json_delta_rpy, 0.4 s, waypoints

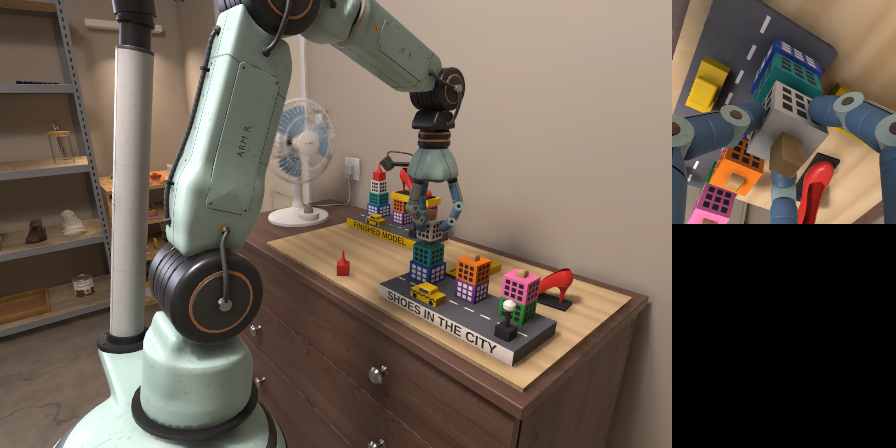R 413 -4 1038, 0 0 -100, 100 -1 0, 34, tips 0 -22 146, 23 13 146, -24 14 146. Base. Camera -187 -481 1275, 58 76 -30, 79 -61 -1

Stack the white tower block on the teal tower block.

{"arm": {"position": {"x": 0.1, "y": 0.0, "z": -14.7}, "grip": 0.13, "thumb": {"thumb_x": 0.0, "thumb_y": 10.0, "thumb_z": -4.0}, "index": {"index_x": -18.4, "index_y": -7.9, "index_z": -8.0}, "middle": {"middle_x": 18.3, "middle_y": -8.1, "middle_z": -8.0}}, "base": {"forward": 0.0, "left": 0.1, "turn_left": 0.0}}
